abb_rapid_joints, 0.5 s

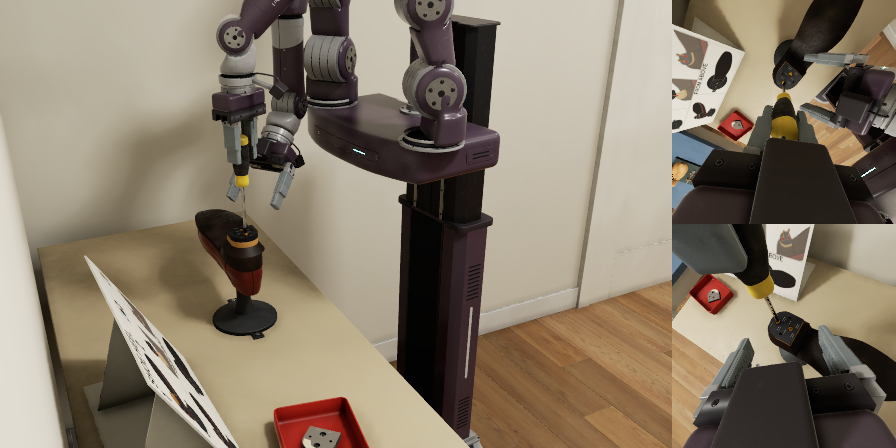R joints -32 0 61 118 0 -44 0, 358 -5 275, 59 37 -72, 52 -85 0, 94. L joints -25 10 26 97 0 47 -44, 396 35 386, 0 0 -100, -93 -37 0, 33. Torso joints 839. Base. Camera 919 1213 795, -48 -78 -40, -85 53 -1
T_ROB_R: MoveAbsJ [-31.8,0.4,61.4,117.8,0.1,-43.9,0.1], vmax, fine, tool0;
T_ROB_R: g_MoveTo 94.0;
T_ROB_L: MoveAbsJ [-24.6,9.7,25.7,97.5,-0.1,47.0,-43.8], vmax, fine, tool0;
T_ROB_L: g_MoveTo 32.5;
Set_torso [838.7];
Set_base [0.0,0.0,0.0];

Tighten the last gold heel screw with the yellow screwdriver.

T_ROB_R: MoveAbsJ [-31.8,0.3,61.4,117.8,0.1,-43.9,0.1], vmax, fine, tool0;
T_ROB_L: MoveAbsJ [-24.6,10.3,25.7,97.1,-0.7,46.9,-112.0], vmax, fine, tool0;
T_ROB_L: g_MoveTo 0.0;
Set_base [0.1,0.1,0.0];
